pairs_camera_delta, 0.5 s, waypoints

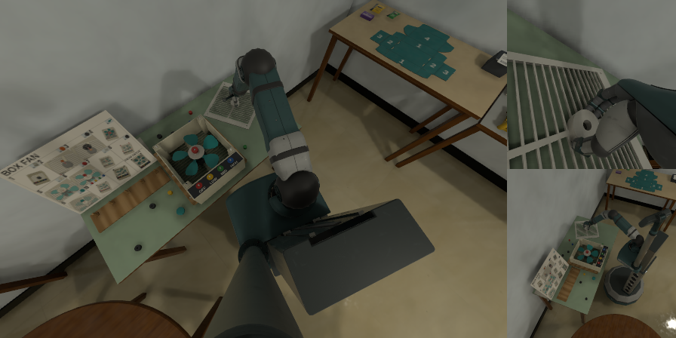R -114 -409 1030, 0 36 93, -31 -88 34, 43, tips 16 16 124, 24 74 125, 6 73 125. Base. Camera 1573, 0 -36 -93

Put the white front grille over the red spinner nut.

position x=+0 y=-11 z=-27 rotation rx=+0.0 ry=+0.1 rz=+0.1 grip=-15 thumb thumb_x=+1 thumb_y=+24 thumb_z=-5 index index_x=-1 index_y=-13 index_z=-3 middle middle_x=-1 middle_y=-13 middle_z=-4
